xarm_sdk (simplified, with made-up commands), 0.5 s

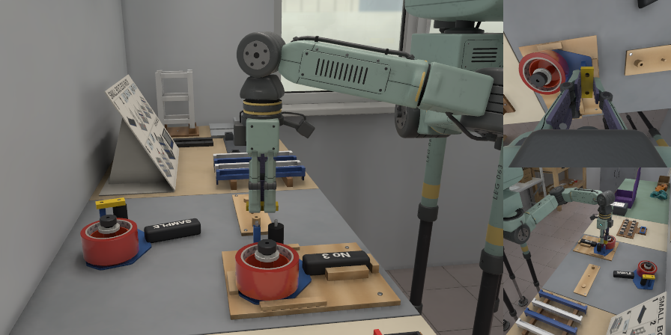R 639 226 122, 0 -1 -100, -15 -99 1, 19. Base. Camera 759 939 406, -13 -95 -30, -99 14 -1
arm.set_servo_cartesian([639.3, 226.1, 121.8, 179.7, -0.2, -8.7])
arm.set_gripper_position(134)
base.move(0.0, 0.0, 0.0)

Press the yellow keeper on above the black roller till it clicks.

arm.set_servo_cartesian([632.6, 234.1, 109.4, 180.1, 0.1, -1.2])
arm.set_gripper_position(67)
base.move(0.0, 0.1, 0.0)
